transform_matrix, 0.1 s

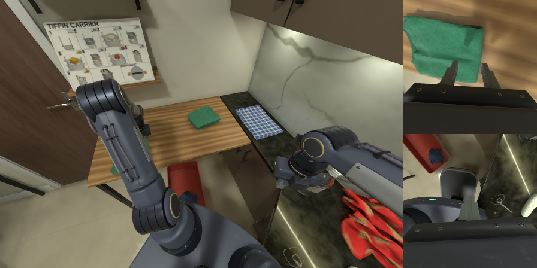R 316 -112 271, -1 0 -100, 24 -97 0, 0. L 297 576 87, -12 8 -99, 79 -60 -15, 47. Base. Head 29 49. Camera 41 38 719, 58 32 -75, 48 -88 0
right matrix: 0.972 0.235 -0.006 0.316 0.235 -0.972 0.003 -0.112 -0.005 -0.004 -1.000 0.271; gripper: 0.000
left matrix: 0.601 0.790 -0.124 0.297 0.799 -0.595 0.082 0.576 -0.009 -0.148 -0.989 0.087; gripper: 0.047
base: 0.000 0.000 0.000
head: 0.500 0.850

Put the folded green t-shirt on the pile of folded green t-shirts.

right matrix: 0.972 0.235 -0.006 0.316 0.235 -0.972 0.004 -0.112 -0.005 -0.005 -1.000 0.271
left matrix: 0.630 0.767 -0.122 0.311 0.777 -0.624 0.085 0.561 -0.011 -0.149 -0.989 0.086
base: 0.004 0.003 0.033
head: 0.502 0.850
